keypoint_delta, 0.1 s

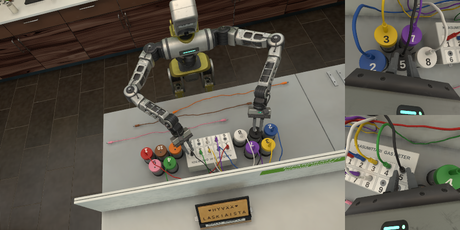R -111 1215 457, 36 78 -51, -81 0 -58, 21. L 265 1217 561, -9 78 -61, -99 -1 15, 21. Base. Camera 1351, -15 86 49, 99 17 0

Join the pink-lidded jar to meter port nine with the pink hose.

R482463521493508507494506505 L489462521505513515504509510 B500500500
